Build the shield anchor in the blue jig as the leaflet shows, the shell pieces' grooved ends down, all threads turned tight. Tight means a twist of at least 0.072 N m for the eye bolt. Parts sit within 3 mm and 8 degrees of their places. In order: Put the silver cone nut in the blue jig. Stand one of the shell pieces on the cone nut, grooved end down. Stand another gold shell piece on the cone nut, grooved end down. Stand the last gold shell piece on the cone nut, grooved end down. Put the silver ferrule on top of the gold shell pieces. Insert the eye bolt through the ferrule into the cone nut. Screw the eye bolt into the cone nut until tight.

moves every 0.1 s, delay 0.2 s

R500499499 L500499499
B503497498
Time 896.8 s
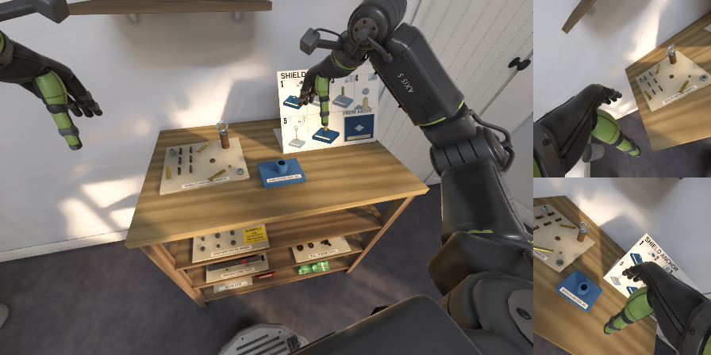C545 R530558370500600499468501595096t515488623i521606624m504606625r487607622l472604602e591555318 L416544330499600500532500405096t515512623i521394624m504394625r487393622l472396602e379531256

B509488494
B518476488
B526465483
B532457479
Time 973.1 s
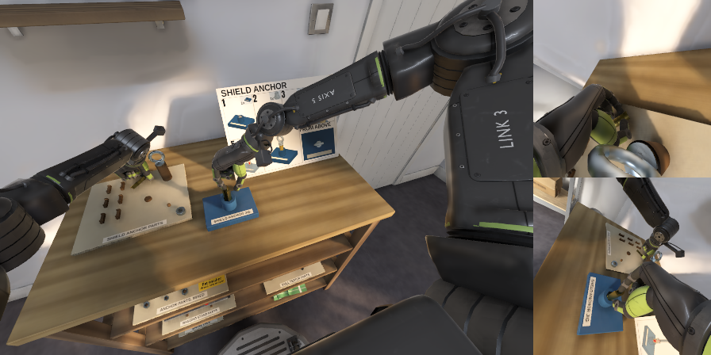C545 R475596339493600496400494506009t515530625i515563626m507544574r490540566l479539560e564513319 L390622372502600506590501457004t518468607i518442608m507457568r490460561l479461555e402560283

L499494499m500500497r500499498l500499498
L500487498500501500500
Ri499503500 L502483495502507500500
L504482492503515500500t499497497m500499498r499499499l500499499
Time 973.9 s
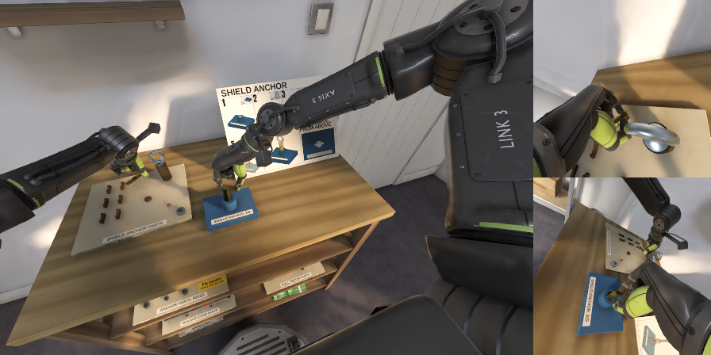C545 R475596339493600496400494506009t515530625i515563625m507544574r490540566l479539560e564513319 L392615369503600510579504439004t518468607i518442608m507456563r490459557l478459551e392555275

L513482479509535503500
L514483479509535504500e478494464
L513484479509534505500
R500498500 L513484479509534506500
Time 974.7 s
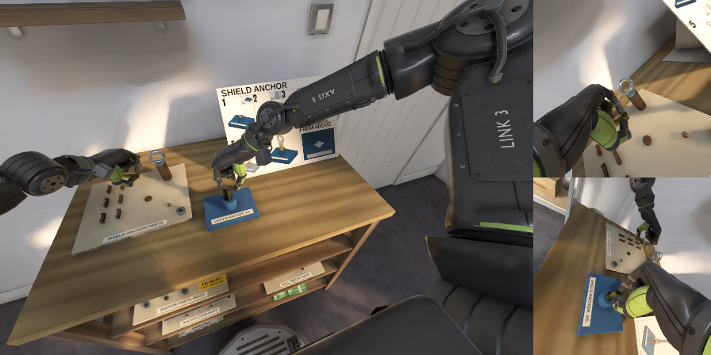C545 R475594339493600496400494506010t515530625i515565626m507544574r490540566l479539560e565512318 L404600352510595529484531406005t518468607i519442609m507455563r490457556l478458551e371549243

R500469481495484514500 L513487482509527507500e497523487
R497463481494480517500 L514486481510529509500e498525490
R491458482495478521500i500499499 L513486479511531511500e499517493
R483457484496477523500 L514486478512532512500e500511497
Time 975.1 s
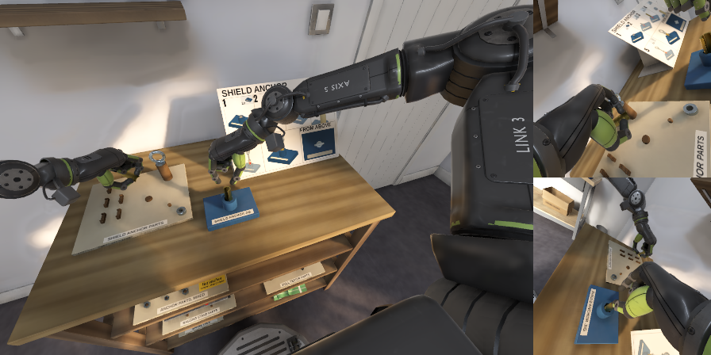C545 R474585334483598490402482493010t515530625i515565626m507544574r490540566l479539560e574518319 L408595346513593536451537421005t518468607i519442609m507455563r490457556l478458551e369554239

R476459487497478524500 L514486477512532513500e500505498
R465469492498478526500 L514487477512531513500
R457481498500479527500 L515487478512531514500
R455496502501482526500 L515488478512531515500
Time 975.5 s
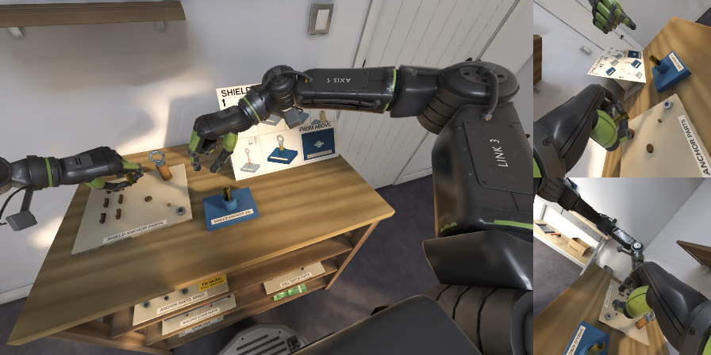C545 R464564327454585473425447461009t515530625i515563625m507544574r490540566l479539560e570537327 L415588336516587546413534465005t518468607i519442609m507455563r490457556l478458551e368559235

R457508504502485524500 L515488478513530516500
R466514503502488521500 L515489478513528517500e501493506
R476514502502491517500 L516490478512527517500e501492506
R486511502502495511500 L515492480510523515500e501493505
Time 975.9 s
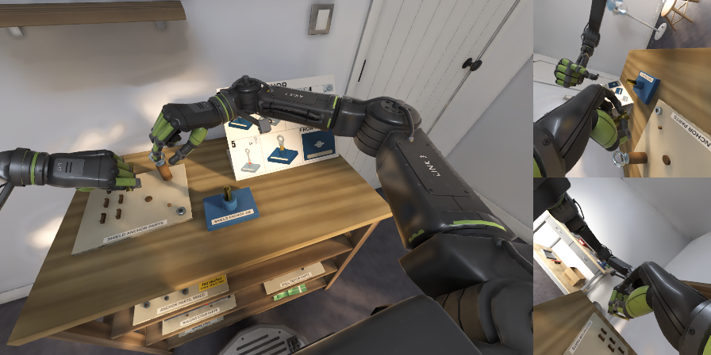C545 R447562327437567462457428445009t515530625i515563625m507544574r490540566l479539560e553550331 L420584328519582553402518507005t518468607i519442609m507455563r490457556l478458551e369559236

R492507501502497506500 L513494485509518512500e501494505
R496503500501498504500 L509497490506512508500
R498502499 L506499494503507505500
L503499497501504502500
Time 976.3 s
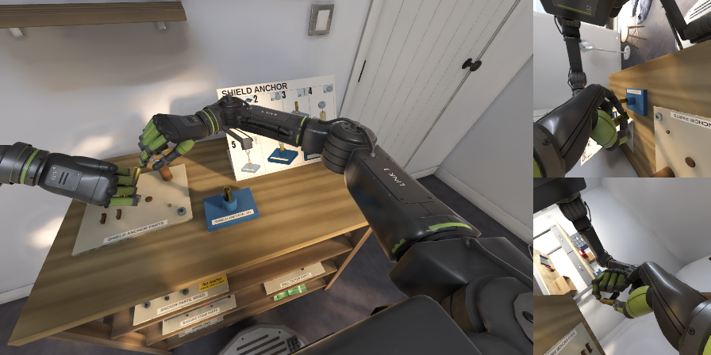C545 R438567329429556457477424439009t515530625i515563625m507544574r490540566l479539560e539559330 L427580319521577560411490544005t518468607i519442609m507455563r490457556l478458551e369555238

L502499499
L502499499500500500500
hold
hold
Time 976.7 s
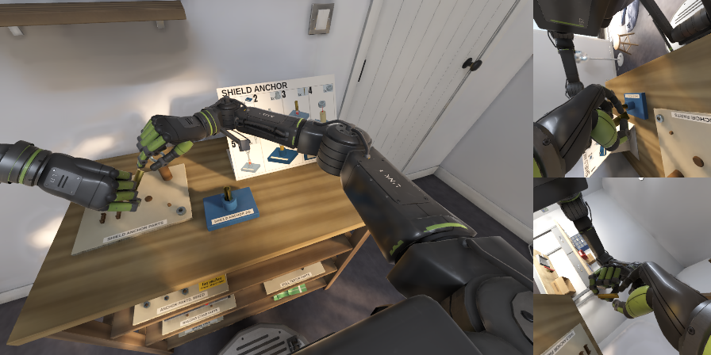C545 R437568329429555457478424439009t515530625i515563625m507544574r490540566l479539560e539559330 L427580319522576561413487548005t518468607i519442609m507455563r490457556l478458551e369555238

hold
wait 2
R503498500 L502499500
hold
hold
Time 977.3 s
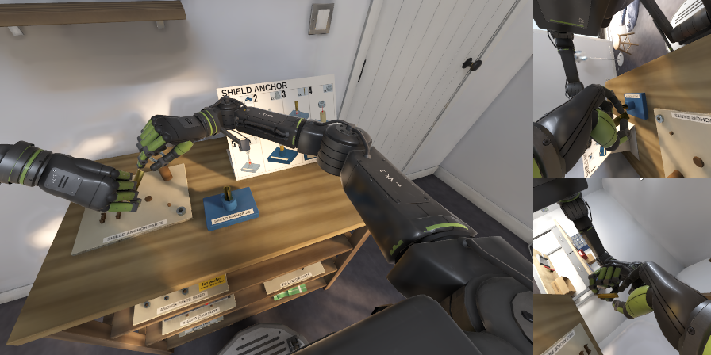C545 R438568329429555457478424439009t515530625i515563625m507544574r490540566l479539560e539559330 L428580318522576561413487548005t518468607i519442609m507455563r490457556l478458551e369555238

hold
R496500494500499500500
R491501490499497499500
R490503490
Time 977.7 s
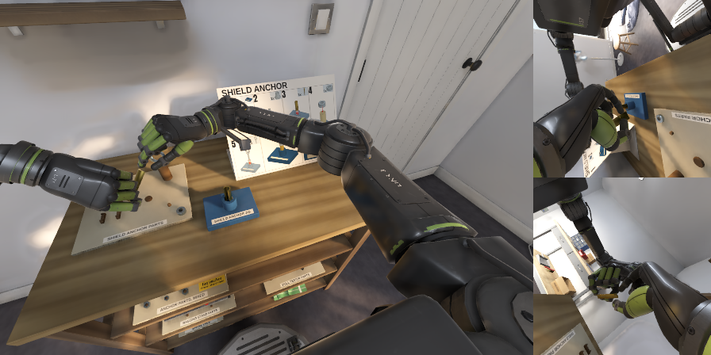C545 R438567329429555457478424439009t515530625i515563625m507544574r490540566l479539560e539559330 L428580319522576561413487548005t518468607i519442609m507455563r490457556l478458551e369555238

R493503493
R498502496
R501500499500500500500
hold
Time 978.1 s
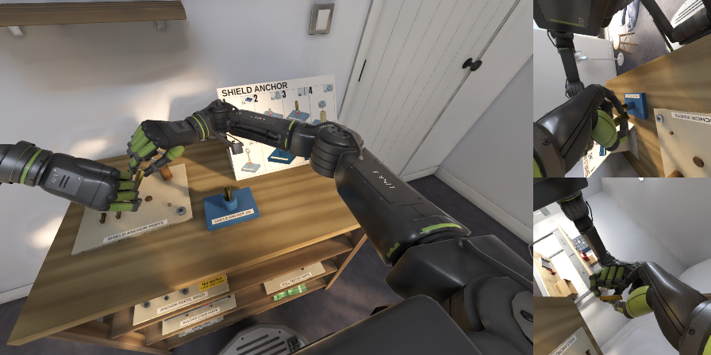C545 R434569325430555454479423439009t515530625i515563625m507544574r490540566l479539560e535560329 L428580319522576561413487548005t518468607i519442609m507455563r490457556l478458551e369555238

hold
Rt500506499i501496500
hold
Rt500506500
Rt500504500i500496500
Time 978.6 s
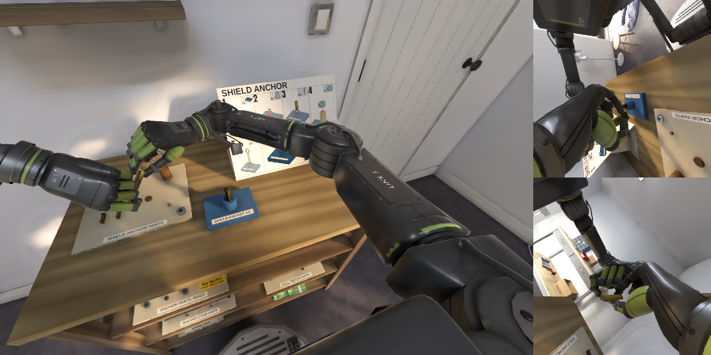C545 R434569325431555454479423440008t515531625i515563625m507544574r490540566l479539560e535560329 L428580319522576561413487548005t518468607i519442609m507455563r490457556l478458551e369555238

Rt500503500i500496500 Lt499498498i501509495
Rt500504500i500496500
Rt499504500i500496500
Rt500502500i501496500 L501499500
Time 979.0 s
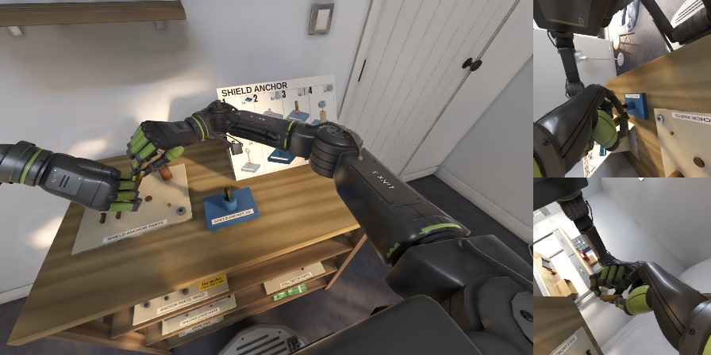C545 R434569325431555454479423439000t515537624i516557625m506544574r490540566l479539560e535560329 L428580319522576561413487548005t518468607i519442609m507455563r490457556l478458551e369555238

Rt500499500
Rt501505498i501496498m500499499r500500499l500500499
Rt501507498m500500497r500500497l500500497
Rt501509498i500497499
